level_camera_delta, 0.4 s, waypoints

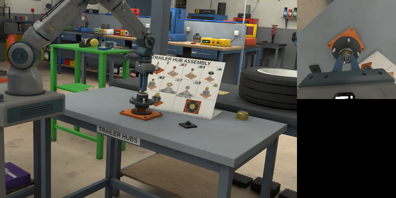R -6 334 1693, 0 100 0, -41 0 91, 23. Base. Camera 1290, 1 22 97, 100 -6 0

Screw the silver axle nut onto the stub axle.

R501500499500555499477 B500500500
